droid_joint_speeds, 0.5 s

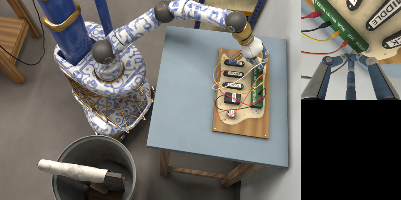R joints 117 -64 80 59 80 73 -129, 679 308 84, 61 11 -78, -51 81 -29, 2, tips 0 -10 146, 7 4 145, -8 5 147. Torso joints 300. Base. Camera 707 -436 1163, -26 29 -92, 80 60 -3

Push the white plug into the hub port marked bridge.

[-0.03, -0.02, 0.01, 0.05, 0.01, -0.03, -0.02, 1.00, 0.000, 0.002, -0.001, -0.002, -0.001, -0.001, 0.002, -0.001, -0.001, 0.000, 0.000, 0.000, 0.000]
